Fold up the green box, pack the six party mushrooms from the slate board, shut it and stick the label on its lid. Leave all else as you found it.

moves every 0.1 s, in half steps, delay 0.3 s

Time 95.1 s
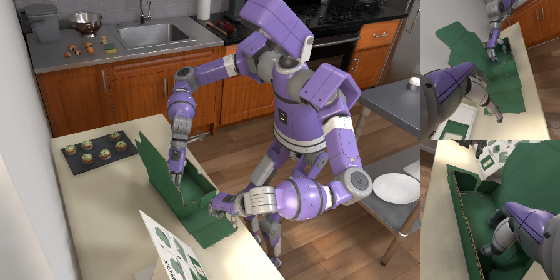C537 R479729485500600500482500402054t514511624i521580625m504580625r488580622e482669583 L519711428491599510581513443048t515498627i516414621m507456575r490460566e610672428

L497524495500506500500t500490486
L497524495t500489484i500502498
L496524497499504498500t500491496i500504499m500500499r500500499
L498524496499504498500t499503502i500500499
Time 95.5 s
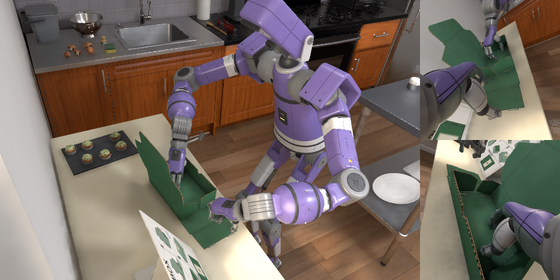C537 R479729485500600499482499402054t514511624i521579625m504579625r488580622e482669583 L519716427491599510579513440038t516493621i516422609m507456575r490460566e608674429

L496524495499506498500t500500498i500499500
L496524495t500497496i500503499m500500499r500500499
L496524497498504501500t500500496i500499501m500500501r500500501
L499528498t500502500i500501500r500500501
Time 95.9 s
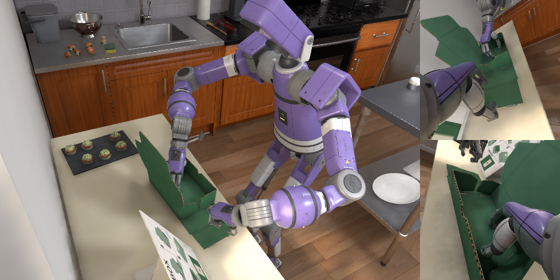C537 R479729485500600499482499402054t514511624i521579625m504579625r488580622e482669583 L518721426492599510577512437030t515485614i516424607m507456574r490460566e606676430

L497530499499502498500t501501498i500497501
L496532500498502496500
L496532502497502495500
L496530502496500497500
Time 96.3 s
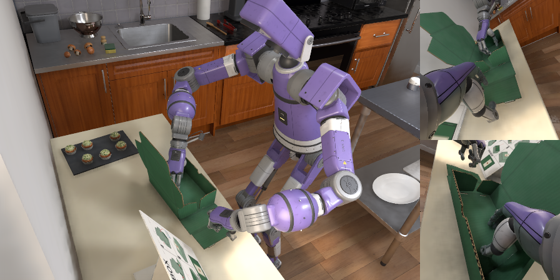C537 R479729485500600499482499402054t514511624i521579625m504579625r488580622e482669583 L518726426492599509575512435029t516485609i516424607m507457575r490460566e605678431

L496520502
L498510501499500498500
hold
hold
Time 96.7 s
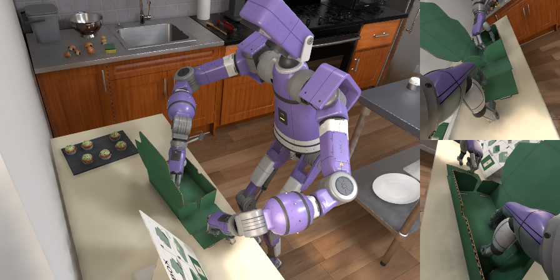C537 R479729485500600499482499402054t514511624i521579625m504579625r488580622e482669583 L518732426495600508575509435029t517484607i516422608m507456575r490460566e603679432

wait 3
L497508499
L496516502
L493516508
L490512511500500500500t499500500
